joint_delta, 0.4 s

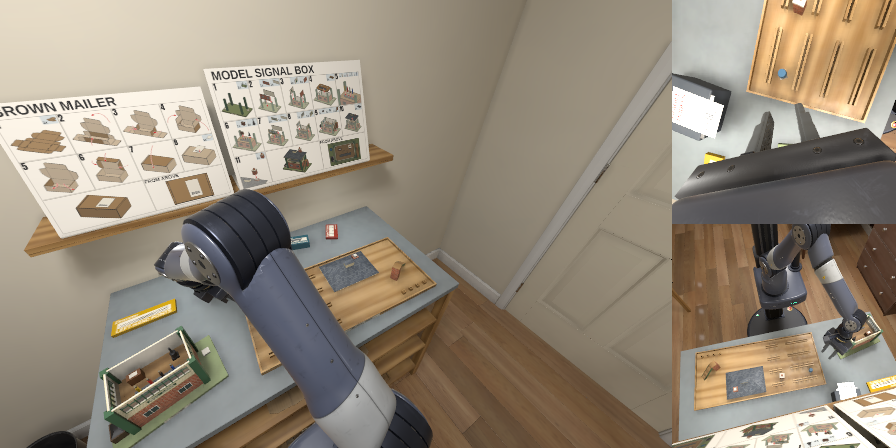R joints -26 43 78 -23 60 99, 545 149 148, 16 -30 -94, -88 -47 0, 33. Torso joints 516. Base. Camera 16 111 755, 68 -39 -62, -50 -87 0

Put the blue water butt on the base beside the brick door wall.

R581548517478404432500 B500500500
